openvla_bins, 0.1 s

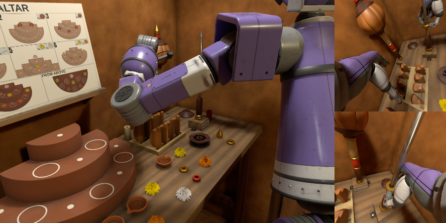R 159 -129 1225, -34 88 33, -16 -40 90, 18, tips 17 24 106, 17 70 107, 6 45 62, -10 43 56. L -65 -92 1044, 2 93 37, 12 36 -92, 96, tips 15 12 123, 21 -106 124, 4 -106 125, -13 -107 122. Base. Camera 562, -2 -93 -37

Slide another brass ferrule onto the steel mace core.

128 142 133 128 128 128 9 128 128 128 128 128 128 128 128 128 128 128 128 128 128 128 128 128 128 255 128 128 128 128 128 128 128 128 128 128 128 128 128 128 128
